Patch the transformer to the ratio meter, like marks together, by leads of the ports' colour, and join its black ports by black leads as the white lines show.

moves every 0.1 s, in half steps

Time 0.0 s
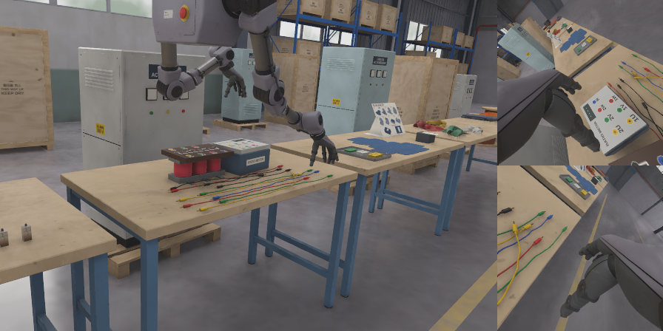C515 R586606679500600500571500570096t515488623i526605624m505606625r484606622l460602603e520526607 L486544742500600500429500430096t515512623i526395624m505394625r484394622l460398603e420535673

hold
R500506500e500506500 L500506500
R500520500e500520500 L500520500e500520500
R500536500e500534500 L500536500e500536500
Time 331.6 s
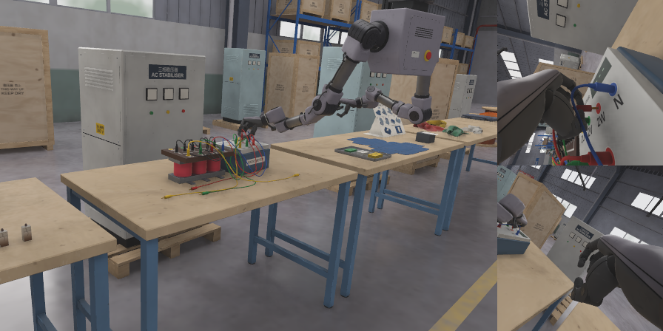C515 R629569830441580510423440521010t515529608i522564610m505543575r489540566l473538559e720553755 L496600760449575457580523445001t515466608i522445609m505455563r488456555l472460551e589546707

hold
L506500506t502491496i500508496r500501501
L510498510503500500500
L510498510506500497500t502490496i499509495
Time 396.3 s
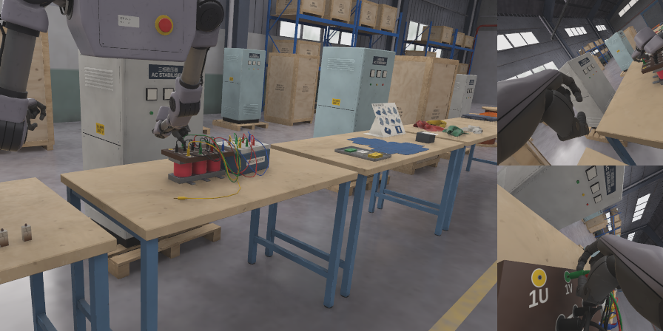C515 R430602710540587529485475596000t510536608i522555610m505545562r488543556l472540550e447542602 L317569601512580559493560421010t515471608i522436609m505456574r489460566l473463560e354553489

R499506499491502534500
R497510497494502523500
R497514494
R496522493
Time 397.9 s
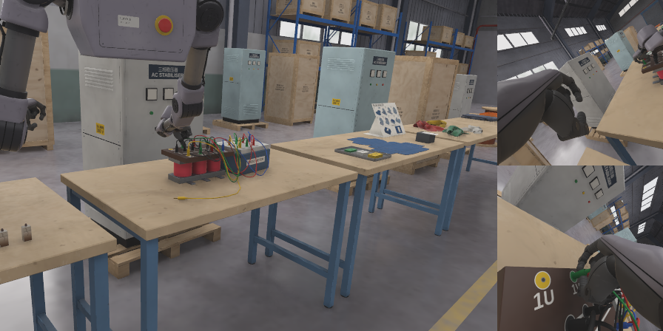C515 R429605710528592526489477597000t509536608i522556609m505544563r488542559l472539553e449543602 L317569601512580559493560421010t515471608i522436609m505456574r489460566l473463560e354553489

R490482493501500499500t505492501i501510500r500499507l500499506
R485464484503502500500t506492501i501509501m500500512r500499505l500499505
R481440477t503496500i500504500m500501509r500499503
R481422469500502503500i500501500m500500503r500499502
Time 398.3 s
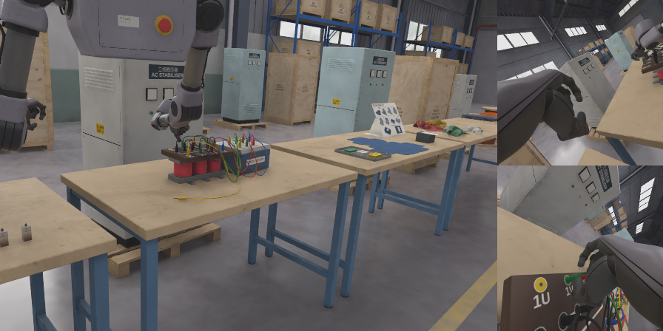C515 R426595706528592527490475596011t516528608i523565610m505543577r489540566l473538559e449545598 L316569601512580559493560420010t515471608i522436609m505456574r489460566l473463560e354553489

R488422447496500507500t500501500i500499500m500500498
R503434425491498514500
R518466407488496520500
R528494397487494524500
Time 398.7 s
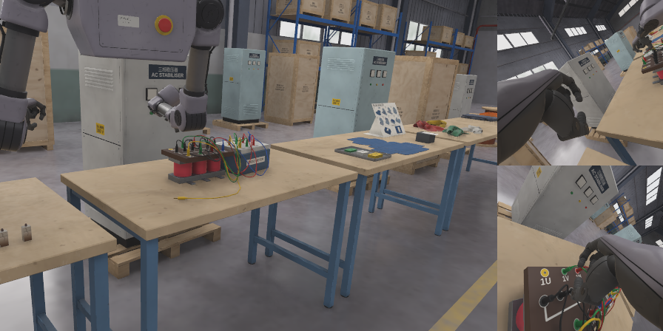C515 R426584689516596522490480597010t516529608i522564610m505543575r489540566l473538559e455551584 L316569601512580559493560421010t515471608i522436609m505456574r489460566l473463560e354553489

R533516393485494525500
R534530397485494525500
R536538399484494527500
R537542403484494527500
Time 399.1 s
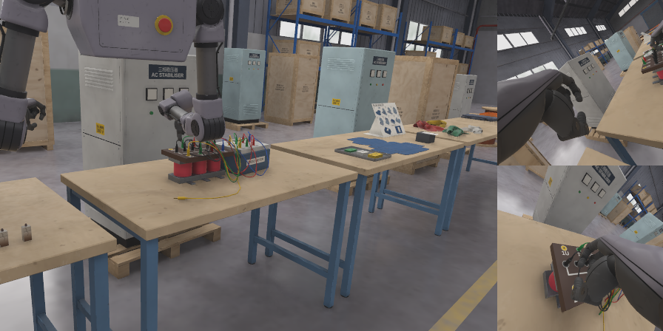C515 R433590666496599512489488599010t516529608i522564610m505543574r489540566l473538559e471555566 L316569601512580559493560420010t515471608i522436609m505456574r489460566l473463560e354553489

R535548404484496527500
R534552406484498527500
R534556409484498527500
R534560409483498525500
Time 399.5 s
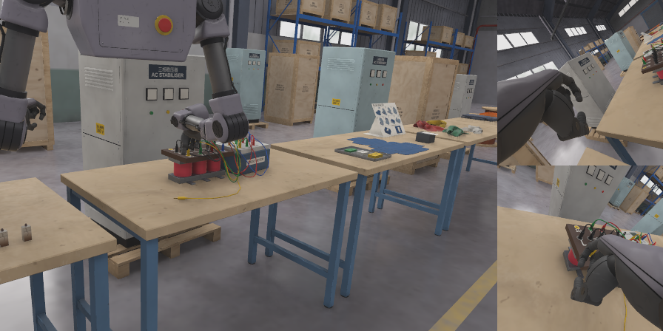C515 R439601645477597500488497599010t516529608i522564610m505543574r489540566l473538559e490551550 L317569601512580559493560420010t515471608i522436609m505456574r489460566l473463560e354553489

R531564414483500525500
R531570414483502525500
R531574423486502522500
R528580428486504520500
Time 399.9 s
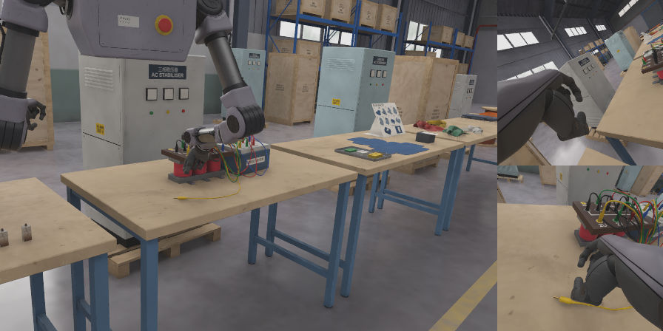C515 R444614629462592490489506599010t516529608i522564610m505543574r489540566l473538559e501544540 L317569601512580559493560420010t515471608i522436609m505456574r489460566l473463560e354553489

R521578444490504515500
R513574459491504511500
R509562475494504506500
R504546490
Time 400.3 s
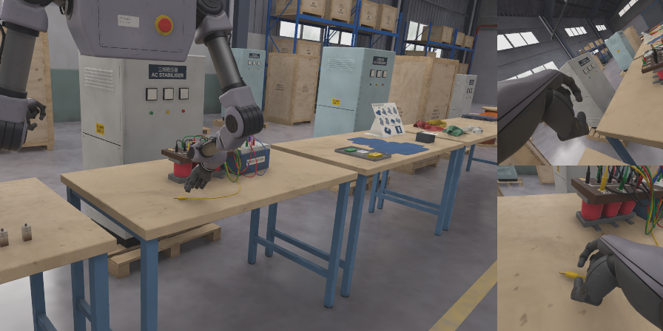C515 R447630619454587486491511599010t516529608i522564610m505543574r489540566l473538559e500544537 L317569601511580559493560420010t515471608i522436609m505456574r489460566l473463560e354553489

R500526497
R500508500500500500500
R500500500
hold
R499502501500502500500
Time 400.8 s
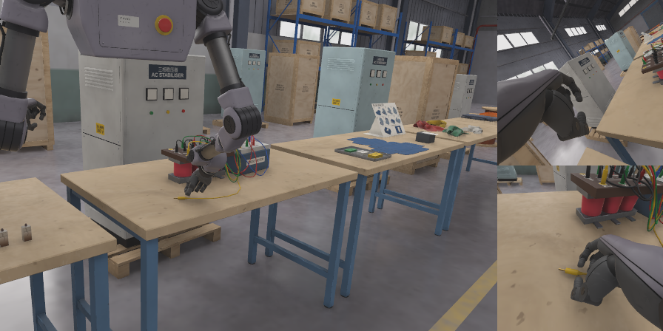C515 R448633618453587486492511599010t516529608i522564610m505543574r489540566l473538559e499545538 L317569601511580559493560420010t515471608i522436609m505456574r489460566l473463560e354553489

R490508507500506500500
R484514512500510500500
R484522512500512500500
R490524507500512500500
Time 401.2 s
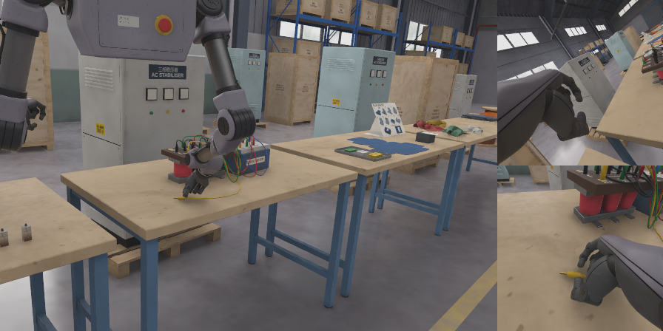C515 R445636621452587489498512599010t516529608i522564610m505543574r489540566l473538559e494547538 L316569601511580559493560420010t515471608i522436609m505456574r489460566l473463560e354553489

R494522503
R499520501
R499512501
R500504500
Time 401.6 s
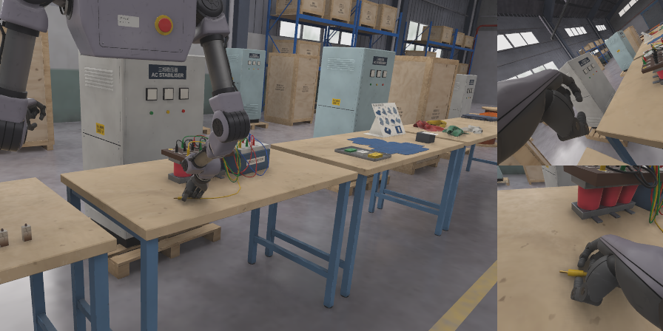C515 R444640621452587490501511599010t516529608i522564609m505543574r489540566l473538559e491549540 L317569601511580559493560421010t515471608i522436609m505456574r489460566l473463560e354553489

hold
hold
Rl500499500
hold
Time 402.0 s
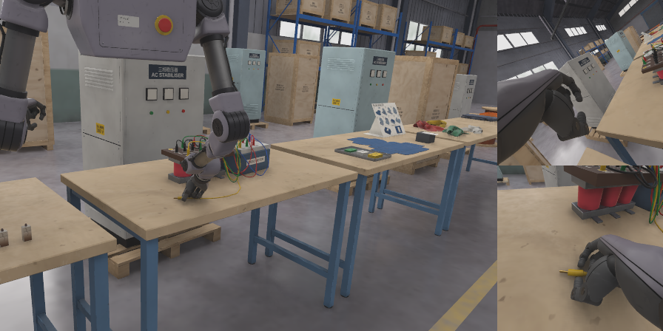C515 R444640621452587491501511599010t516529608i522564610m505543574r489540566l473538559e491549540 L316569601511580559493560421010t515471608i522436609m505456574r489460566l473463560e354553489

Rt500503500i500497500
Rt500504500i500495500
Rt500504500
Rt500503500i500495500
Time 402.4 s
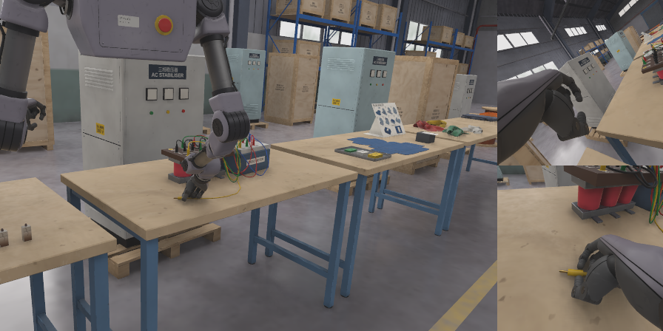C515 R444640621452587490501511599004t516532608i522560609m505543574r489540566l473537559e491549540 L316569601511580559493560420010t515471608i522436609m505456574r489460566l473463560e354553489

Ri499495500
Rt499502500i499495500
Rt500501499i500497499
Rt500508496i499492495m500500497r500500497l500501498
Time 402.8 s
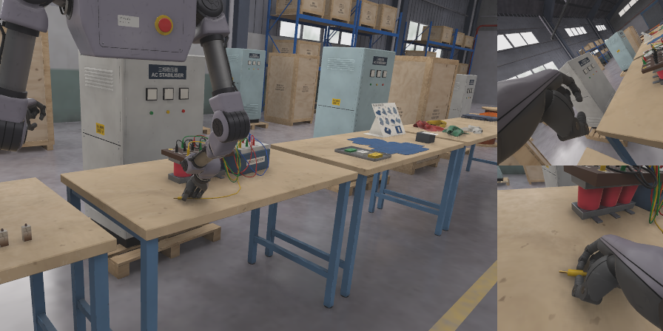C515 R444640621452587490501511599002t516533609i522556610m505543574r489540566l473537559e491549540 L316569601511580559493560421010t515471608i522436609m505456574r489460566l473463560e354553489

Rt501514494i499487492l500500497
Rt501510496i499490495m500500497r500500497
R500498500t501509497i499492496m500500497r500500497l500500498
R500496500t502510496i499491495m500500497r500500497l500500498
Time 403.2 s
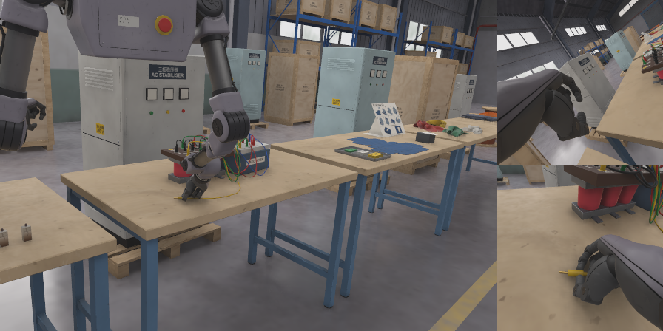C515 R444640621452587490501512599000t515534608i522554609m505543571r489540563l473537556e491549539 L316569601511580559493560421010t515471608i522436609m505456574r489460566l473463560e354553489

R500488500t502509496i499492495m500500497r500500497l500500498
R500480500t502507497i500494497m500500497r500500497l500500498
R500480500m500500497l500501498
Rm500500497r500501497l500501498
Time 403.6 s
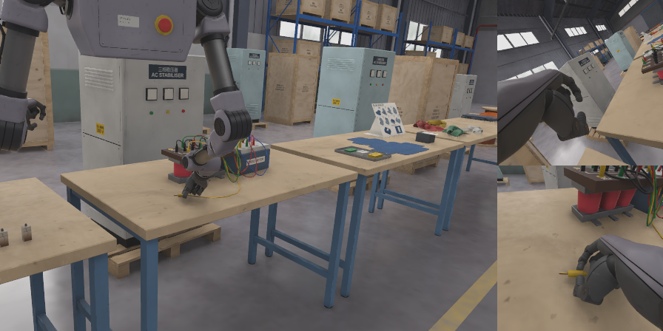C515 R444637621452587490501512599000t514534608i522555609m505543567r489540559l473537554e492548538 L317569601512580559493560421010t515471608i522436609m505456574r489460566l473463560e354553489

Rm500500497l500501498
R500500500
Rm500501498r500501499l500501499
R500490500
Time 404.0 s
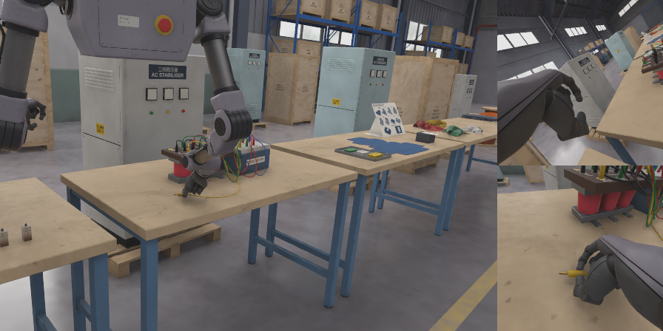C515 R444636621452587490501512599000t514534608i522555609m505544563r488541556l473539552e492548538 L316569601511580559493560420010t515471608i522436609m505456574r489460566l473463560e354553489

R500470500
R499450504r500502499l500501499
R497432511
R493420521504500493500t502508497i499493496
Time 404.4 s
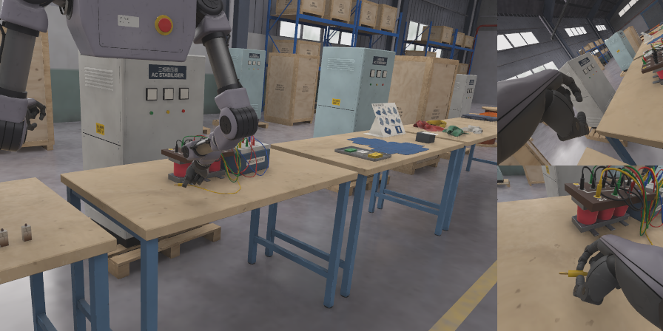C515 R444626622452587490501512599000t514534608i522555609m505544563r488543556l472540551e496545536 L316569601512580559493560420010t515471608i522436609m505456574r489460566l473463560e354553489

R488408534507498482500t502507497
R482408542510496473500t502509496i499492495
R479410553513496465500t502510495i499491494
R475418560516496462500t503512494i499490493
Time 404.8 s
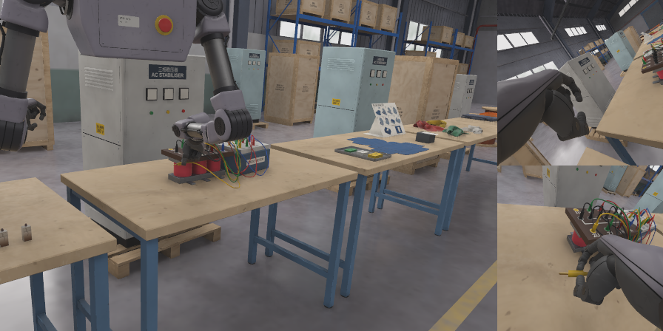C515 R441605633473596498500502600000t514534608i522554609m505544563r488544555l472540551e492547536 L317569601511580559493560421010t515471608i522436609m505456574r489460566l473463560e354553489

R474428565516496462500t503513494i499489493
R473436570515496461500t504514493i499488492
R472446572515496461500
R471456573515496461500
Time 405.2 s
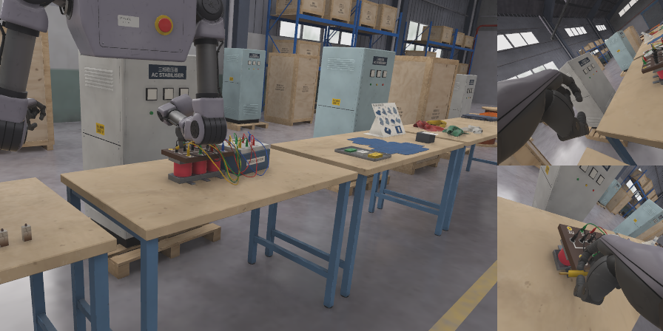C515 R437592649502600509496491600000t514535608i522554609m505544563r488544555l472540551e474554545 L317569601511580559493560421010t515471608i522436609m505456574r489460566l473463560e354553489

R469462574515496461500t504512494i499489493
R471468576516494462500t503511495i499490494
R470472579518494461500t503507497i500494496m500501499
R469480580516496459500
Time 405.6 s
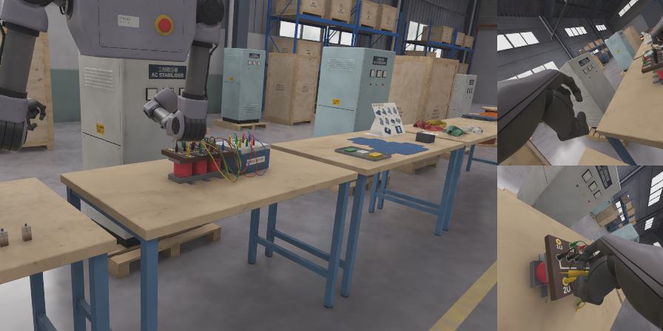C515 R431585666530593520489482598000t514534608i522555609m505545562r488544555l472540551e457555559 L316569601511580559493560421010t515471608i522436609m505456574r489460566l473463560e354553489

R469486577515496461500t503508497i499492496
R468492582516496462500t502507497i499493496
R470500582516496462500t502508496i499492495
R470508582516494462500t502510495i499491494
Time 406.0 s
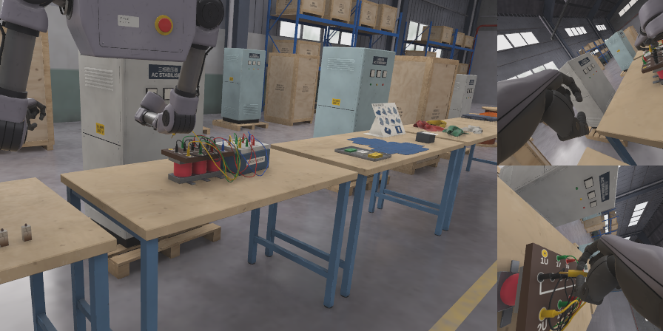C515 R426583684556577531480476595001t514534608i522555609m505545562r488544555l472540551e446552575 L316569601511580559493560420010t515471608i522436609m505456574r489460566l473463560e354553489

R470518579516494465500t503511495i499490494
R473532567510496473500t503513494i499489493
R482544553506498486500t504514493i499487492
R490546538
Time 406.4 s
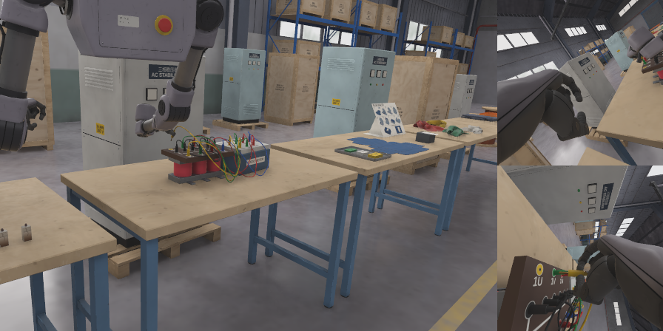C515 R421590698567564537474474593000t514535608i522554609m505545562r488544555l472540551e440545591 L316569601511580559493560421010t515471608i522436609m505456574r489460566l473463560e354553489

R494542517
R499530504
R500514500
Rt503512494i499489493
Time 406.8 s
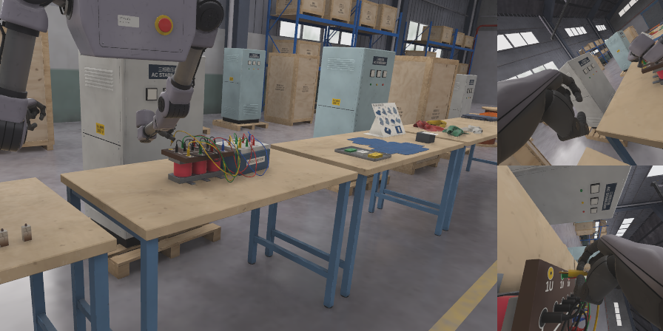C515 R421595700567565537474474593000t514535608i522554609m505545562r488544555l472540551e438543596 L317569601511580559493560420010t515471608i522436609m505456574r489460566l473463560e354553489

Rt503508497i500493496
Rt502506498i499494497
hold
hold
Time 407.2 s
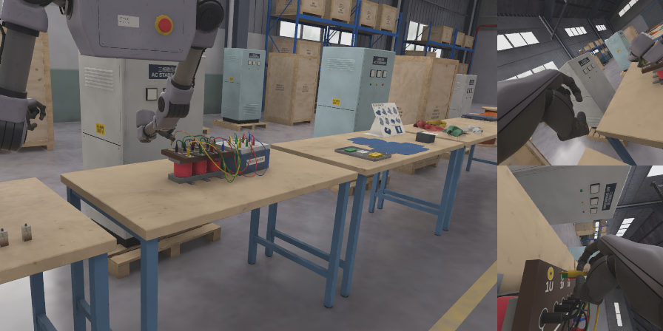C515 R420595700566565537474473593001t514534609i522555610m505545562r488544555l472540551e438543596 L316569601511580559493560420010t515471608i522436609m505456574r489460566l473463560e354553489

R499512499t502507497
R497522494
R500518497
R501510501
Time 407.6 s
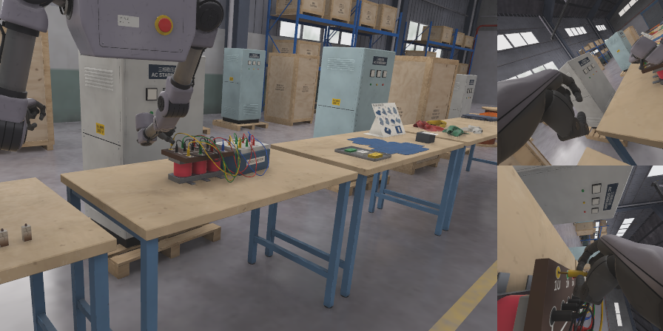C515 R420598699566565537473474593001t514534609i522555610m505545562r488544555l472540551e438542596 L316569601511580559493560420010t515471608i522436609m505456574r489460566l473463560e354553489

R503504506
R503504506
R504504504
R503504503
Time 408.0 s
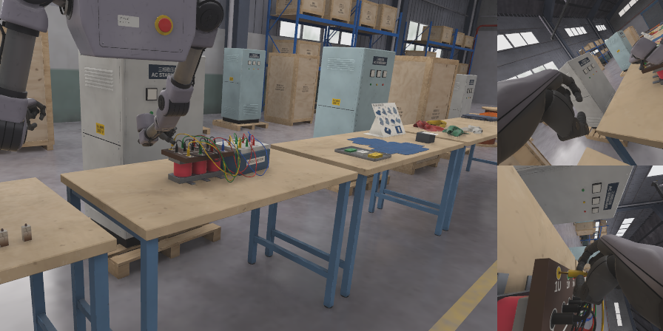C515 R421599700566565537474473593001t514534609i522555610m505545562r488544555l472540551e438542598 L316569601511580559493560421010t515471608i522436609m505456574r489460566l473463560e354553489

hold
R497504497
R493504493
R489502491
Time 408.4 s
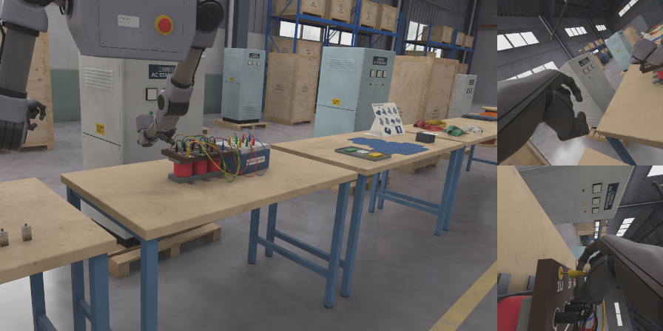C515 R420600699566565537474473593001t514534609i522555610m505545562r488544555l472540551e437542598 L317569601511580559493560420010t515471608i522436609m505456574r489460566l473463560e354553489

hold
Ri500493496
Rt503509496i500492495m500500501
Rt503508497i500493496
R499500499t503508496
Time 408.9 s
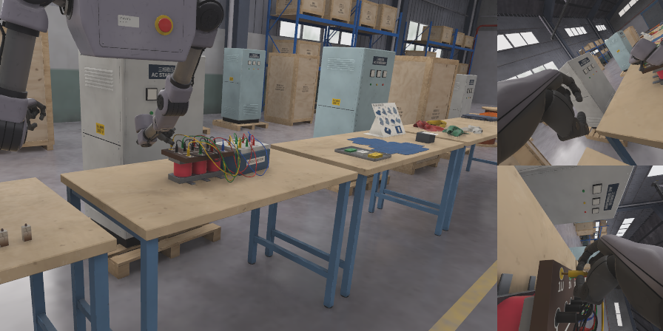C515 R420600699566565537474474593001t514534609i522555610m505545563r488544555l472540551e437542598 L317569601511580559493560421010t515471608i522436609m505456574r489460566l473463560e354553489

R494500497499500501500t503512494i499489493
R493500496499500504500t503511495i499490494
R492500494498500507500t503510496i499492495
R493502496498500510500t503509496
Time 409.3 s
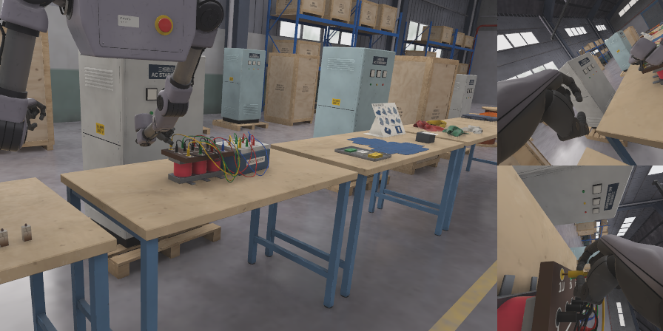C515 R419599698565566537474474593001t514534609i522555610m505545563r488544555l472540551e437542596 L317569601511580559493560421010t515471608i522436609m505456574r489460566l473463560e354553489

R496504499497500514500t503510495i499491494
R499504499495502518500t504512494i499489493
R500506500494502523500t505514493i499487492
R501506501493502527500t505516491i499486490
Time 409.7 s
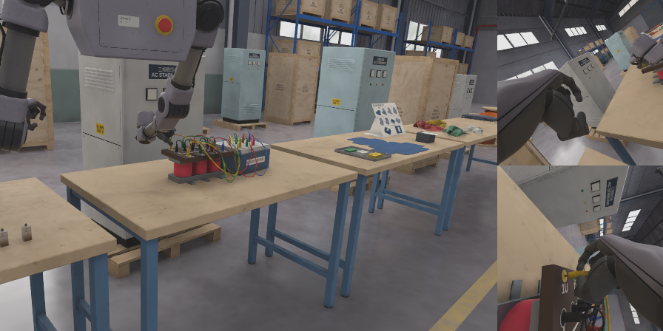C515 R418601698556576534479473594001t513534609i522555610m505545563r488544555l472540551e439544595 L317569601512580559493560421010t515471608i522436609m505456574r489460566l473463560e354553489

R503506500491502531500t505519490i499483489
R501502501490502532500i499483488
R500504500491502534500t506519490
R500506500492502532500t507520489i499482487
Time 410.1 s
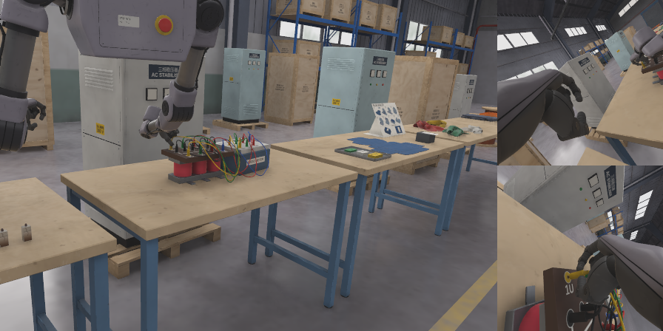C515 R418602698539587528485475596000t511535608i522554610m505545563r488544555l472540551e443546593 L317569601512580559493560421010t515471608i522436609m505456574r489460566l473463560e354553489

R500510497494502520500
R499514496497502508500
R499520493
R499528493
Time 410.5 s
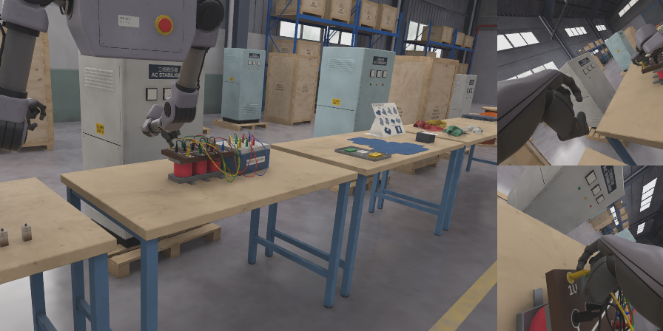C515 R418603698529592526489476597000t509536608i522554610m505546562r488544555l472540551e444546592 L317569601512580559493560421010t515471608i522436609m505456574r489460566l473463560e354553489

R500532489
R502534487
hold
hold
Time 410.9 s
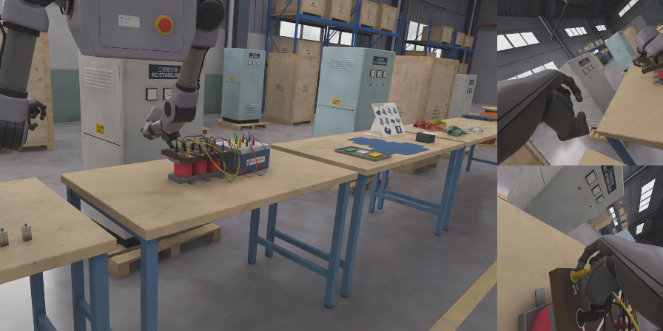C515 R418605698528592527489475596000t508536607i522554609m505546561r488544555l472540551e444546592 L317569602512580559493560421010t515471608i522436609m505456574r489460566l473463560e354553489

hold
R502514493t509516493i499485490r500499501l500500501
R501502499t508507497i500494495m500500504r500498504l500499504
R500500500t506497500i501505499m500496509r500498506l501497506
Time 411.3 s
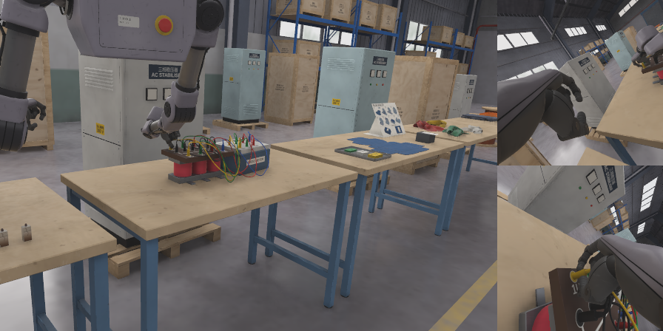C515 R417605698528592526489477597000t509536608i522554610m505546562r488542556l472540552e444546593 L317569601512580559493560421010t515471608i522436609m505456574r489460566l473463560e354553489

R499498499t505493501i501509500m500498509r500497508l500499505
R490486496t506493501i501510500m500500510r500498508l500499505
R485470490501500499500t504494501i501506501m500501510r500499508
R478448488t502498500i500502500m500501510
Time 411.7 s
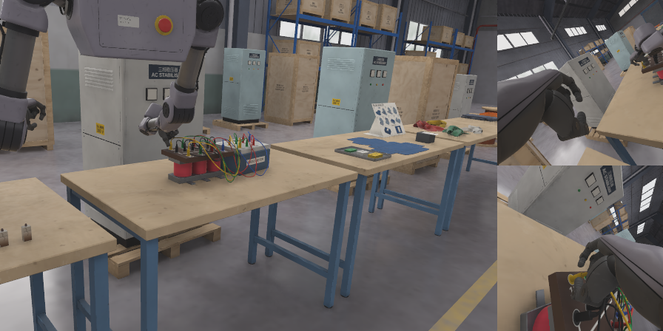C515 R415600696529592526489476596011t516528609i522564609m505544575r489539568l473538559e443547591 L316569601511580559493560420010t515471608i522436609m505456574r489460566l473463560e354553489

R475428485m500500504r500501501
R476416484i500499500m500500499r500500498
R479406484m500500497
R483400486m500500497
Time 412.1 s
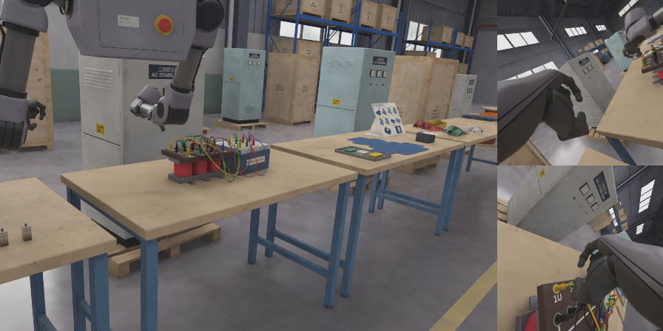C515 R410583693528592526489476596010t516529608i522564609m505544576r489540567l473538559e439547586 L316569601511580559493560420010t515471608i522436609m505456574r489460566l473463560e354553489

R487402487r500500499
R493408487
R495418489497500500500
R497436491
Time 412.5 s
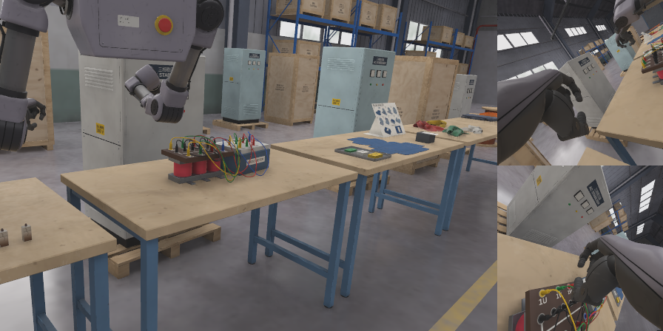C515 R408564690528592526489476597010t516529608i522564609m505544574r489540566l473538559e434546586 L316569601511580559493560420010t515471608i522436609m505456574r489460566l473463560e354553489

R499454496
R500476497
hold
hold
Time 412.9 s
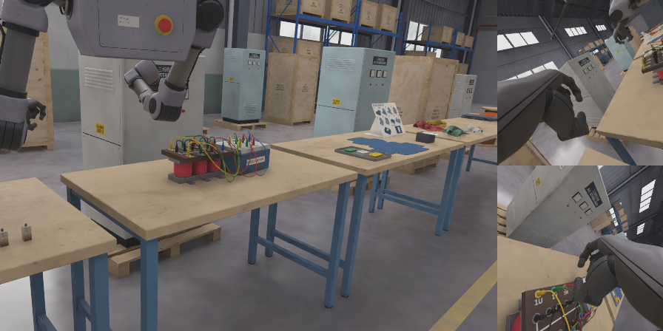C515 R408557690528592525489477597010t516529608i522564609m505544574r489540566l473538559e433545586 L316569601511580559493560420010t515471608i522436609m505456574r489460566l473463560e354553489

R500500500
hold
hold
hold
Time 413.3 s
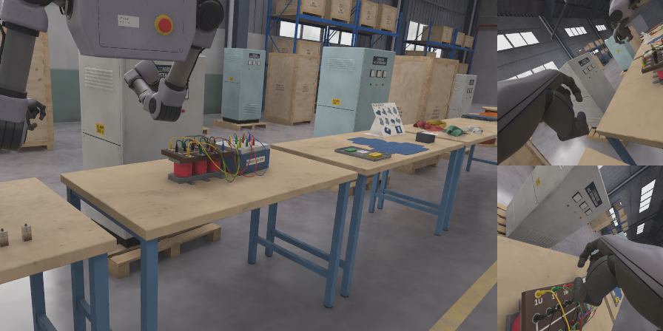C515 R408557690528592525489477597010t516529608i522564609m505544574r489540566l473538559e433545586 L316569601511580559493560420010t515471608i522436609m505456574r489460566l473463560e354553489

hold
hold
hold
hold
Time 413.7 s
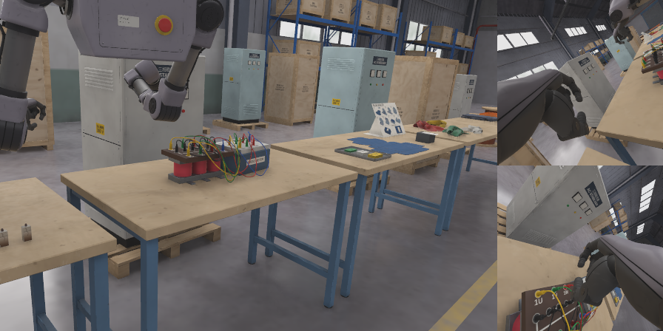C515 R408557690528592525489477597010t516529608i522564609m505544574r489540566l473538559e433545586 L316569601511580559493560420010t515471608i522436609m505456574r489460566l473463560e354553489

done
